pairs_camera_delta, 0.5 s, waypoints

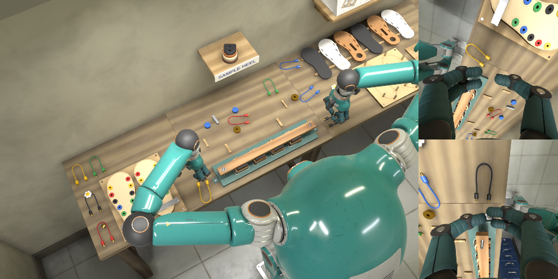R 476 -93 1588, 6 46 89, 50 76 -42, 2, tips 0 -11 129, 12 5 130, -12 11 131. L -54 112 1452, 5 46 88, -77 -55 33, 19, tips 0 19 129, 12 -17 131, -12 -17 131. Base. Camera 1475, -6 -47 -88

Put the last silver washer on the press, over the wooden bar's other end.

R: position x=-93 y=+28 z=-37 rotation rx=-1.4 ry=-8.9 rz=-16.9 grip=-2 thumb thumb_x=+0 thumb_y=+3 thumb_z=-2 index index_x=+0 index_y=+0 index_z=+0 middle middle_x=+0 middle_y=-7 middle_z=-4 | L: position x=+0 y=+0 z=+0 grip=+1 thumb thumb_x=+0 thumb_y=+0 thumb_z=+0 index index_x=+0 index_y=+0 index_z=+0 middle middle_x=+0 middle_y=+0 middle_z=+0 | base forward=+0 left=+0 turn_left=+0.0
